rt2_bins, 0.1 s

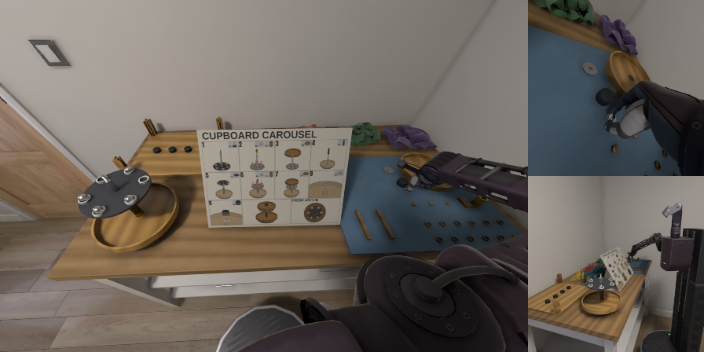R 243 -673 40, 0 0 -100, 28 -96 0, 7, tips 13 24 104, 14 51 106, 6 36 57, -8 34 51, -17 33 46. Base. Head -26 47. Camera 121 -40 526, 61 -30 -73, -45 -90 0

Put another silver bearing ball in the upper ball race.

0 140 136 140 131 126 137 255 128 128 128 128 128 128 128 128 128 128 128 128 128 128 127 128 128 128 128 128
